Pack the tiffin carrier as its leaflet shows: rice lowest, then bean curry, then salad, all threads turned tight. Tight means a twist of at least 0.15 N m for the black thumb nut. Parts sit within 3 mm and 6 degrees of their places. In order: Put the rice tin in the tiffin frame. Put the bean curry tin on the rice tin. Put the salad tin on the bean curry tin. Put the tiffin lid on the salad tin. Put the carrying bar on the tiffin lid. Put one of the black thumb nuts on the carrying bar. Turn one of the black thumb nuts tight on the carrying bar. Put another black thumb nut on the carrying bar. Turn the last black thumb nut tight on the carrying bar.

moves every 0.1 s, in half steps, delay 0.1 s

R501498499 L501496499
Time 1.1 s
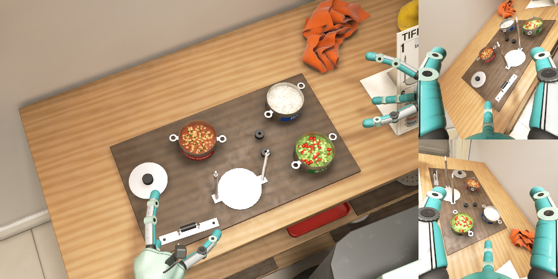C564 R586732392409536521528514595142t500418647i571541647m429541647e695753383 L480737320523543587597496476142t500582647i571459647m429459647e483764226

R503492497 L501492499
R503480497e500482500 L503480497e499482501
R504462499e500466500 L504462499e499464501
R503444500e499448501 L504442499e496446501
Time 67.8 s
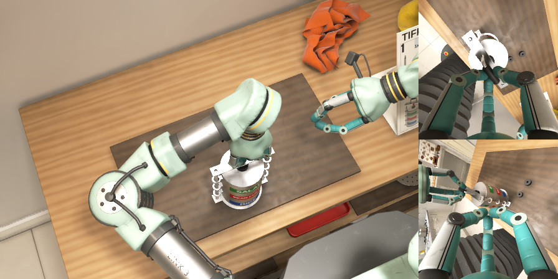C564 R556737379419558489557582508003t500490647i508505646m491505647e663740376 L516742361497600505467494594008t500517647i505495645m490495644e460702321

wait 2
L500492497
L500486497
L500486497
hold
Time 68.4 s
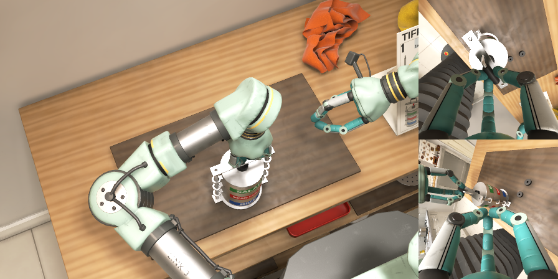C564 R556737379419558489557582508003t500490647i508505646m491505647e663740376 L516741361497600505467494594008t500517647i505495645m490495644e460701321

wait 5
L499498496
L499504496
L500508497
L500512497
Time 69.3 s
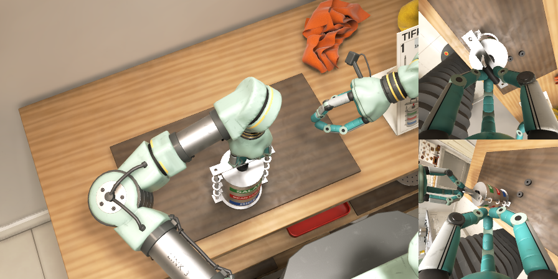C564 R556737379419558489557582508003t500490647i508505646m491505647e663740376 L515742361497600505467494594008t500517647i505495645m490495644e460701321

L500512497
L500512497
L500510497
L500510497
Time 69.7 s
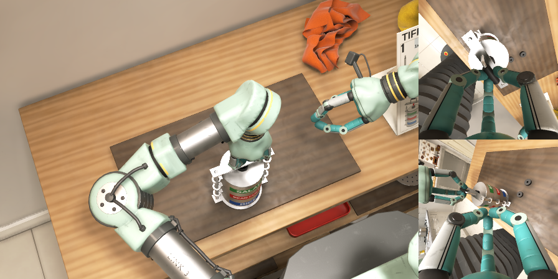C564 R556737379419558489557582508003t500490647i508505646m491505647e663740376 L515745361497600505467494594008t500517647i505495645m490495644e460703321

L500510497
hold
hold
hold
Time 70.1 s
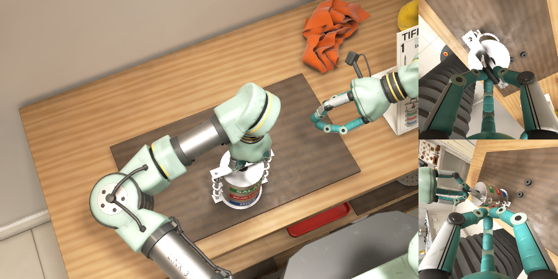C564 R556737379419558489557582508003t500490647i508505646m491505647e663740376 L515746361497600505467494594008t500517647i505495645m490495644e460704321

Lt500488494i498508497m500504499
L500498497t500495498i499504499m500502500
Lt500501500i501500500m499500500
Lt500502500i502499500m498499500
Lt500503500i503499500m497499500
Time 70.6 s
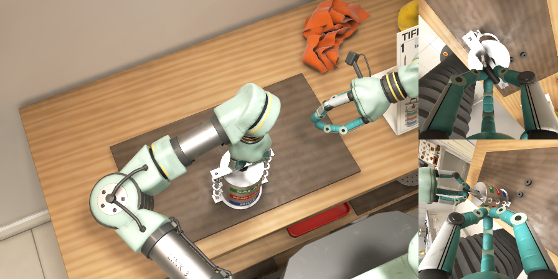C564 R556737379419558489557582508003t500490647i508505646m491505647e663740376 L515746361497600505467494594012t500520648i506493646m489494644e460704321

L500494497t500503499i504498500m496498500
L500478497t500508499i515493500m490494501
L501460504t500505500i514494501m491495502
L512448533500498500500t500503500m493496502
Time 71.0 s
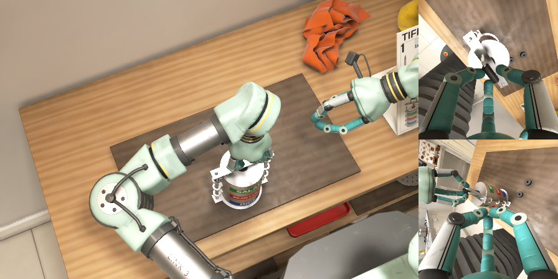C564 R556737379419558489557582508003t500490647i508505646m491505647e663740376 L516742361497600505467494594031t500527647i519488646m480489645e460702321

L524450566499496499500
L534476594497494497500m498498501
L538506604497494497500i502500500
L534548597499494499500
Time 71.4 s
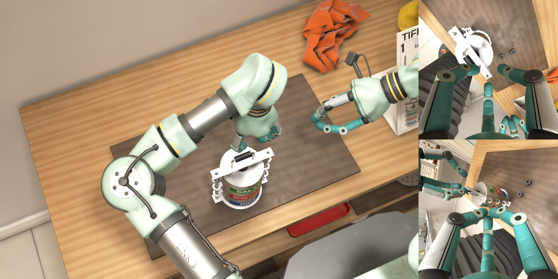C564 R557737379419558489557582508003t500490647i508505646m491505647e663740376 L521739377498600503464496593035t500526647i522487646m478487647e469697329

L529580580499494499500i501500500
L522604564499494499500e549578534
L517614553500494497500
L516620546500494497500
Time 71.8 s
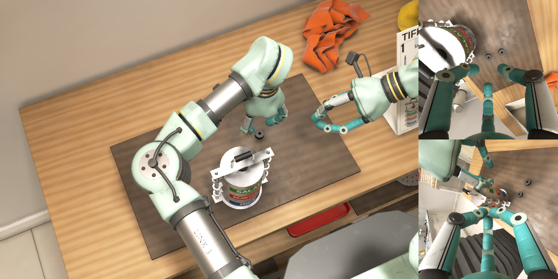C564 R557737379419558489557582508003t500490647i508505646m491505647e663740376 L525754388499600501461498592036t500527647i522487646m478487647e478707336

L516618543
L516616543500494500500
L515606539500494500500
L512586530e544542514
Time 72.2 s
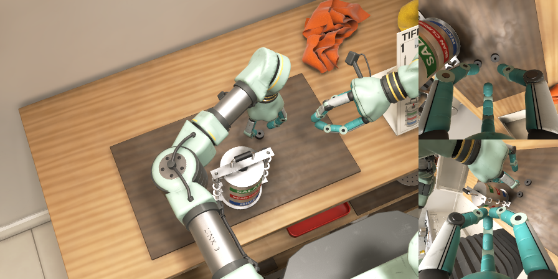C564 R557737379419558489557582508003t500490647i508505646m491505647e663740376 L528777397500600500457500590036t500527647i522487646m478487647e486720339

L508560520
L503530511501498499500
hold
hold
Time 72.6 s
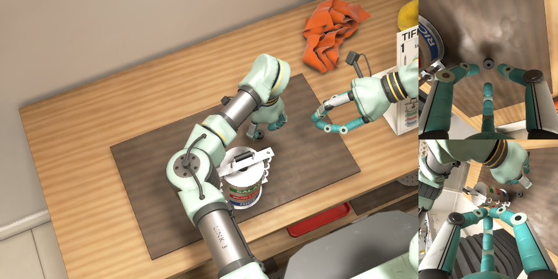C564 R557737379419558489557582508003t500490647i508505646m491505647e663740376 L529783399500600500456500590036t500526647i522487646m478487647e490723340

hold
hold
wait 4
L497510497t500498499i498501499m502502499
L497524497499502501500t500494498i494504498m506504498
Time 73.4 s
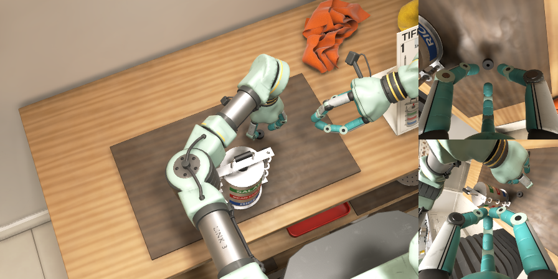C564 R557737379419558489557582508003t500490647i508505646m491505647e663740376 L529783399500600501456500590034t500525646i522487646m479488646e489723340

L499542496t500498500i499501500m502501500
L500550497t500496499i495503498m505503498
L500548497t500502501i502499501m498499501
L500536497t500501501i501499501
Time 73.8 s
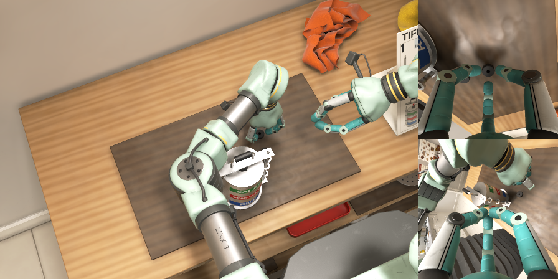C564 R557737379419558489557582508003t500490647i508505646m491505647e663740376 L529792399500600500457500590028t500523646i519489645m482490646e491728339

L499520496
hold
L499500496
hold
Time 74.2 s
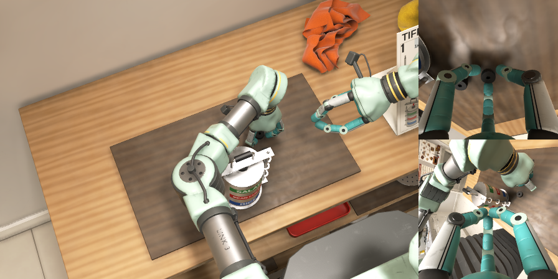C564 R557737379419558489557582508003t500490647i508505646m491505647e663740376 L529794399500600500457500590031t500524647i520488646m480489646e492730339

hold
Lt500494500i496502500m504502500
hold
Lt500494500i496502500m504502500
Lt500494500i496502500m504502500
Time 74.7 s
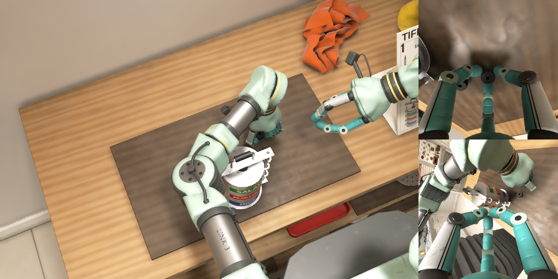C564 R557737379419558489557582508003t500490647i508505646m491505647e663740376 L529794399500600500457500590022t500518647i517490646m483490647e492730339

Lt500499500i496503500m500501500
Lt500497498i497502498m504502498
Lt500494497i493504496m508505496
Lt500494497i495503497m507504497
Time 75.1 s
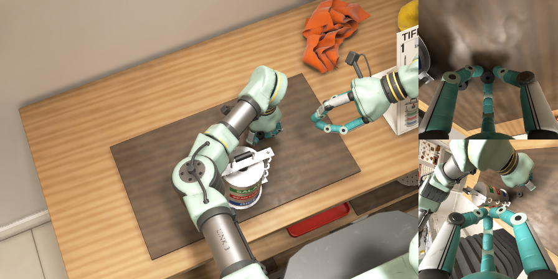C564 R557737379419558489557582508003t500490647i508505646m491505647e663740376 L529794399500600500457500590020t500517647i516491646m484490647e492730339

Lt500495498
hold
hold
L499474496
L497450494500502500500
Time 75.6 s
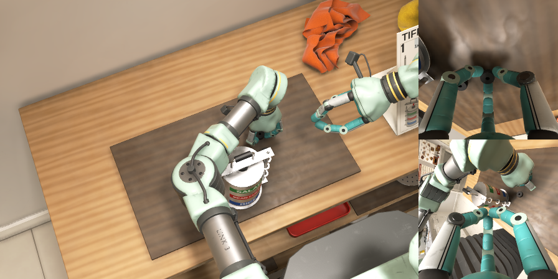C564 R557737379419558489557582508003t500490647i508505646m491505647e663740376 L529794399500600500457500590020t500517647i515491646m484490647e492729339

L496412493
L495388491500504500500
L493368490500504500500
L495360489500504500500
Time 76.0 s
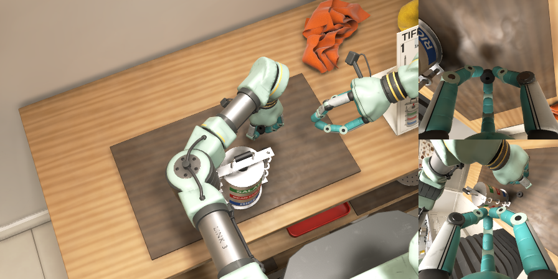C564 R557737379419558489557582508003t500490647i508505646m491505647e663740376 L528779398500600500458500591020t500517647i515491646m484490647e488718340

L495356489499504499500
L495356489499504499500e494412503
L492358486499506499500
L486362477500506500500
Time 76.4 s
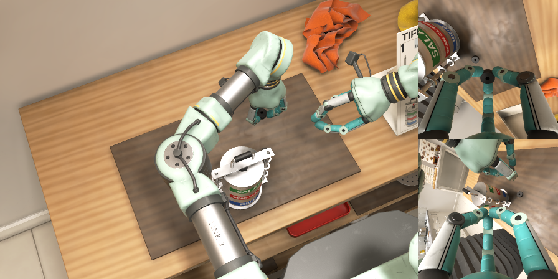C564 R557737379419558489557582508003t500490647i508505646m491505647e663740376 L527752397500600500461500592020t500517647i516491646m484490647e485703340

L470384454500506500500
L451412425
L433450401500504500500
L424474388500504500500i494503498m507504497
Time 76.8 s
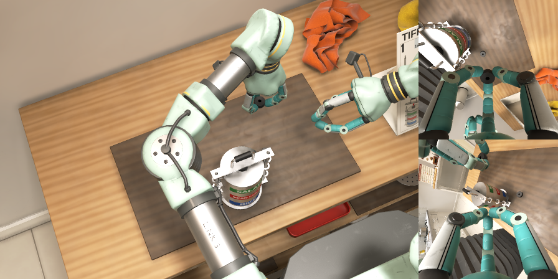C564 R557737379419558489557582508003t500490647i508505646m491505647e663740376 L522737389500600500464500593020t500517647i516491646m484490647e476692333

L420492381499506499500t500494497i493503497m508505496
L421498379i492504496
L425506384499504499500e412522410
L432514394500504500500e423528413
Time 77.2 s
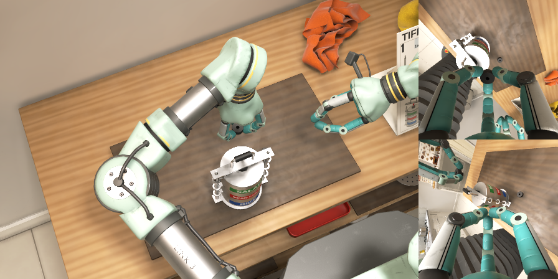C564 R556737379419558489557582508003t500490647i508505646m491505647e663740376 L507735367500600501466499594019t500516646i515491646m484491646e458693318

L448528419
L469532450
L486526477
hold
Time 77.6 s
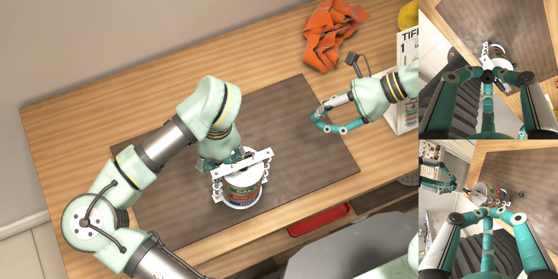C564 R556737379419558489557582508003t500490647i508505646m491505647e663740376 L500740356501600501468499595019t500517646i515491646m484491646e450698309

L500502497
L500498497499500501500
hold
hold
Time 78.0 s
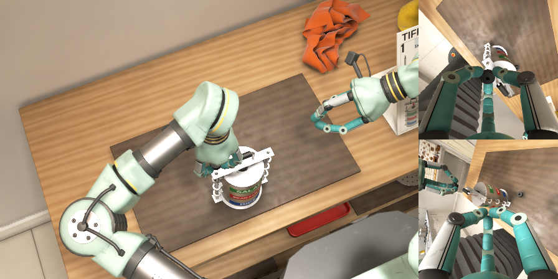C564 R556737379419558489557582508003t500490647i508505646m491505647e663740376 L500741356500600500468500595019t500517646i515491646m484491646e450698309

L500512497
L503528497
L503538497
L503534497
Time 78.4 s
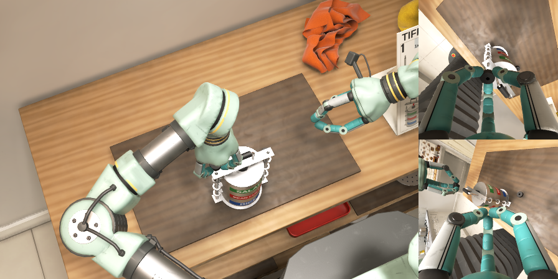C564 R556737379419558489557582508003t500490647i508505646m491505647e663740376 L500744356500600500468500595019t500517646i515491646m484491646e450701309

L500522497
L500510497
hold
hold
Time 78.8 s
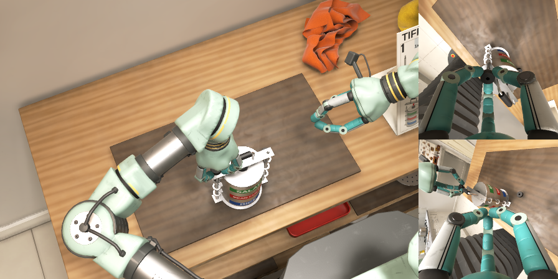C564 R556737379419558489557582508003t500490647i508505646m491505647e663740376 L500748356500600500468500595019t500517646i515491646m484491646e450703308

hold
hold
L501498499
Li493503497m509506496
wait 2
L501500499
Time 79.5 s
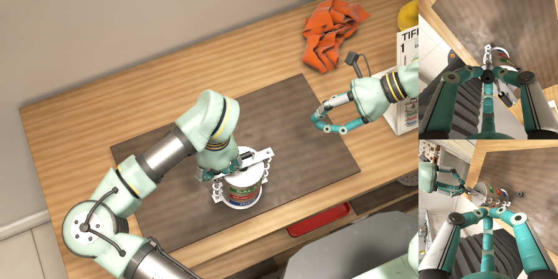C564 R556737379419558489557582508003t500490647i508505646m491505647e663740376 L500748356500600500468500595019t500517646i515491646m484491647e450703309

L501502499
L501506499
L500508497
L500510497
L500512497
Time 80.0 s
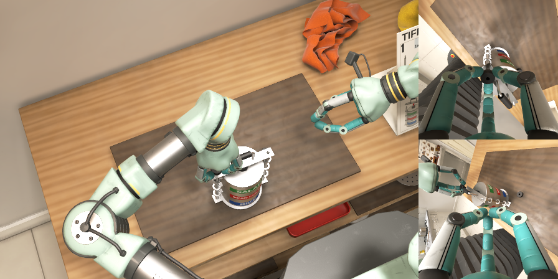C564 R556737379419558489557582508003t500490647i508505646m491505647e663740376 L500749356500600500468500595019t500517646i515491646m484491647e450704309

L500508497
hold
L501496499
hold
hold
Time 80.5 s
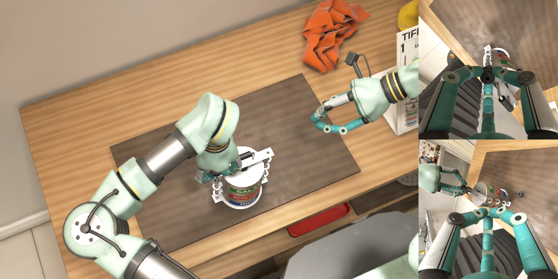C564 R556737379419558489557582508003t500490647i508505646m491505647e663740376 L500750356500600500468500595019t500517646i515491646m484491646e450704308

L500498497
hold
hold
L501498499500534500500
L501498499500568500500
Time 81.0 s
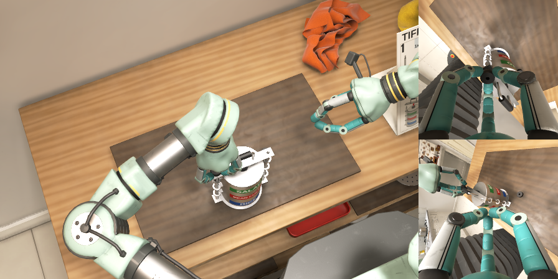C564 R556737379419558489557582508003t500490647i508505646m491505647e663740376 L500750356500600500471500596019t500517646i515490646m484491646e450704308

L501498499500594500500i493504496m509504495
L500500497500600500500
L500500497500600500500
L500498497500594500500
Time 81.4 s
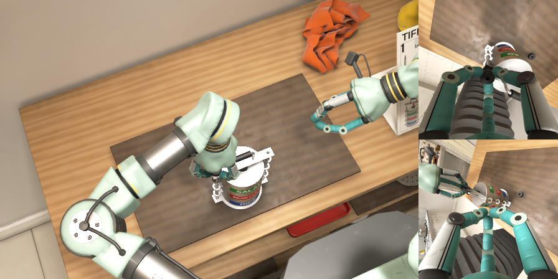C564 R556737379419558489557582508003t500490647i508505646m491505647e663740376 L500750356500600500534500594019t500517646i515490646m484491646e450700308

L500498497500566500500
L500498497500536500500
hold
hold
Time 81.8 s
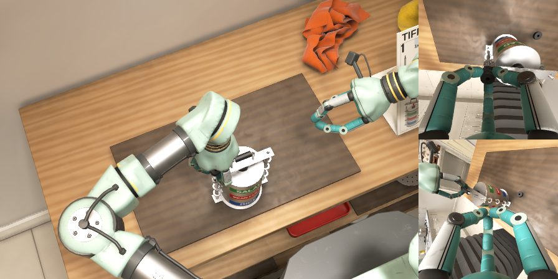C564 R556737379419558489557582508003t500490647i508505646m491505647e663740376 L500750356500600500555500584019t500517646i515490645m484491646e450697308

hold
R483500488 Lt500496499i495504498m507503497
R462504478 Lt500499499i498501499m503501499
R430510461 Lt500501500i501500500m499500500
R408514452 Lt500502500i502499500m498499500
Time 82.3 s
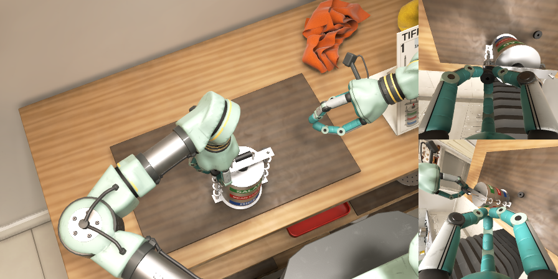C564 R551738377419558489557582508003t500491647i508505646m491505647e658741378 L500750356500600500555500584021t500518646i516490646m483491646e450697308

R399522449 Lt500503500i503498500m497498500
R404528454 Lt500503500
R423540466 L500492497500490500500i501499500
R443546477 L502486496500478500500t500503500i501500500
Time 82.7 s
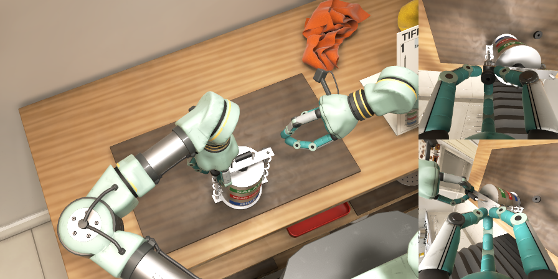C564 R534743369419558489557582508003t500490647i508505646m491505647e641746380 L500750356500600500554500584027t500521647i518488646m480489646e450697308

R469544488 L503480497500468500500
R487534495 L503478497501464499500i502500500
R497524497 L503478497500462500500i501500501
R501518499 L502478496500462500500i501500501
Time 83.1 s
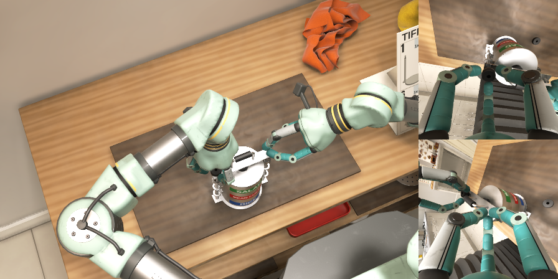C564 R530750368419558489557582508003t500490647i508505646m491505647e639750378 L500747356500600500536500593030t500523647i520489646m480489646e450697307

R501510499 L503480497500466500500
R501504499 L503482497500472500500
L503488497500482500500
Rm501501500 L501492499
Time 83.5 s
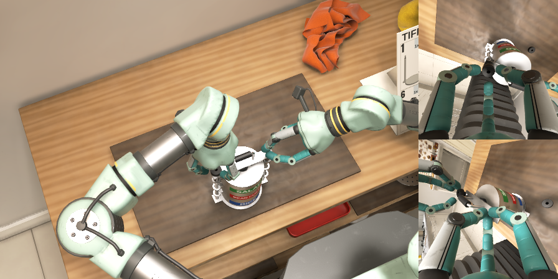C564 R530751368419558489557582508003t500490647i509504646m491504647e639751378 L500745355500600500519500598030t500523647i520489647m480489646e450696308

Ri499502501
Ri498502501
Ri498502500m502501500
Ri497501499 Lt500496500i496502500m503501500
Ri497501499 L502500496t500495500i495503500m504502500
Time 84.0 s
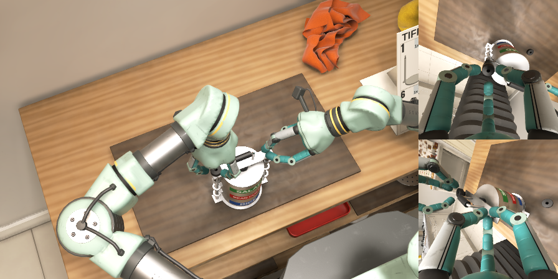C564 R530751368419558489557582508004t500490647i510505647m491504647e639751378 L500744356500600500518500598029t500522647i519489647m481489646e450696308

Rm502501499 L503502497501492501500t500495500i495503500
L503504497501458501500t500495500i495503500m504502500e501520504
Ri496501499 L501500499500416500500t500495500i495503500m504502500
Ri496501498m503501499 L501500499500386500500t500495500i495503499
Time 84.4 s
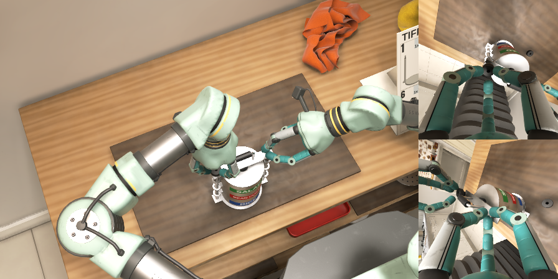C564 R530752368419558489557582508004t500490647i510505647m491505647e639752378 L500745355500600500497500600016t500516647i513492647m485491646e450698308

L501496499500374500500t500495500i495503499m504502500
Ri496500498 L501498499499372501500t500495500m504502500
Re501500499 L503498497499372501500t500497500i498501500m504502500e508538512
Ri495500498 L503498497499372501500m501501500e508530512
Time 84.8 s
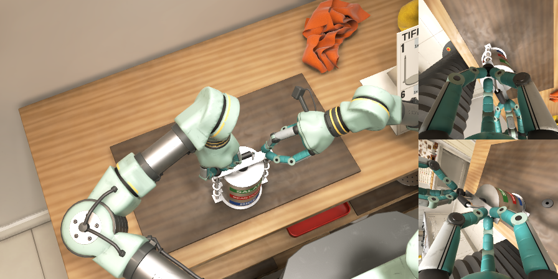C564 R530751368419558489557582508004t500490647i509506647m491505647e639751378 L500745356500600500437500577006t500510647i509495646m489493646e451703309

Re499504493 L503498497500372500500t500496498i495503497m505503497e504520507
Ri495499498m503500499 L501498499500372500500t500499500i499500500m502501500e504506504
L500500497500372500500t500498499i497502499m503502499e500502500
Ri495499498m504500499 L500496497500370500500t500498499
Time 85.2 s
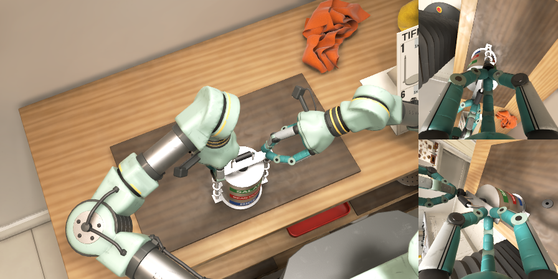C564 R530751368419558489557582508004t500490647i509505647m491505647e639752377 L500745356500600499400500503001t500508646i507496646m492495646e451706310

Rm504500499 L501496499499370501500t500501501i501500501m500500501e500500503
Re500502503 L501498499499370501500t500501501e503500503
Ri494499498 L501498499499378501500
L501494499500414500500
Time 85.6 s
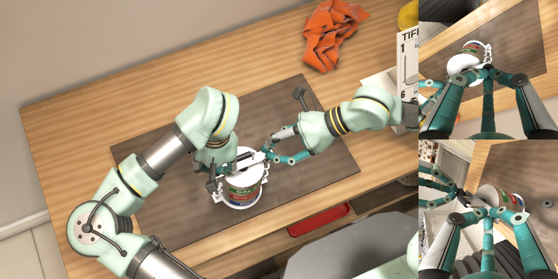C564 R530751368419558489557582508004t500490647i509505647m491506647e639752378 L500745356500600499426499433002t500509647i508496647m492495647e451706310

Rm504499498
Rm505498497 L502500496500486500500
Ri494499497
hold
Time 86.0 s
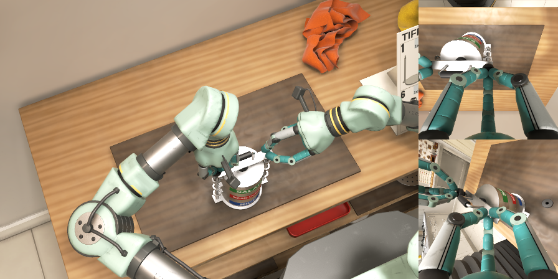C564 R530751368419558489557582508004t500490647i509505647m491505647e639752377 L500745356501600499440500420002t500509647i508496647m492495647e451707310

L501500499
L501508499
Rm506499497 L501516499500508500500
L501516499501546499500
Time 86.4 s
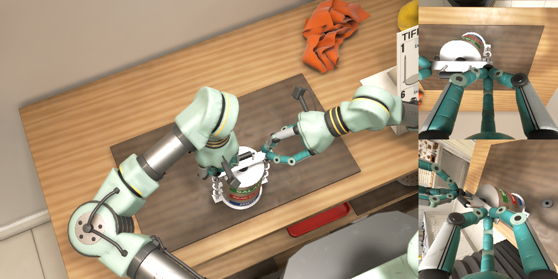C564 R530751368419558489557582508004t500490647i509505647m491505647e639752377 L500746356501600499438500421002t500509647i508496647m492495647e451708310

L501512499501592499500
Rm506498497 L501512499501626499500
L501512499500638500500
L501512499500642500500t500501500
